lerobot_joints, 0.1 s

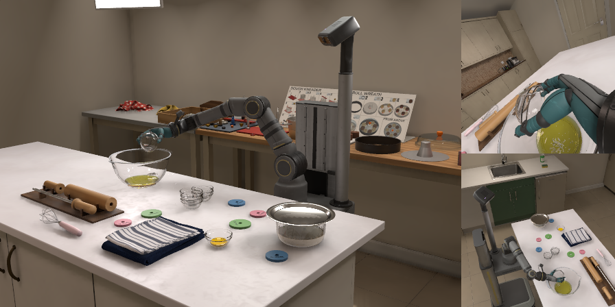R joints 86 28 11 84 82 54 -27, 359 -479 176, 89 33 -32, 35 -94 0, 75, tips 14 -9 104, 19 81 106, 2 78 105. Torso joints 467. Base. Camera 1689 1072 614, -74 -63 -24, -64 77 -2
{"j1.pos": 86.3, "j2.pos": 27.7, "j3.pos": 10.7, "j4.pos": 83.9, "j5.pos": 81.5, "j6.pos": 54.2, "j7.pos": -27.2, "grip.pos": 94, "thumb_x.pos": 14.1, "thumb_y.pos": -8.6, "thumb_z.pos": 103.5, "index_x.pos": 19.0, "index_y.pos": 81.1, "index_z.pos": 106.2, "middle_x.pos": 2.3, "middle_y.pos": 77.8, "middle_z.pos": 104.8, "t1.pos": 467.2, "forward.pos": 0.0, "left.pos": 0.0, "turn_left.pos": 0.0}

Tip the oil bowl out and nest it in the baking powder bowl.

{"j1.pos": 85.0, "j2.pos": 28.1, "j3.pos": 9.7, "j4.pos": 81.5, "j5.pos": 77.2, "j6.pos": 54.6, "j7.pos": -25.0, "grip.pos": 74, "thumb_x.pos": 14.1, "thumb_y.pos": 0.4, "thumb_z.pos": 105.3, "index_x.pos": 19.0, "index_y.pos": 81.4, "index_z.pos": 106.3, "middle_x.pos": 3.0, "middle_y.pos": 68.1, "middle_z.pos": 103.9, "t1.pos": 467.2, "forward.pos": 0.0, "left.pos": -0.1, "turn_left.pos": 0.0}
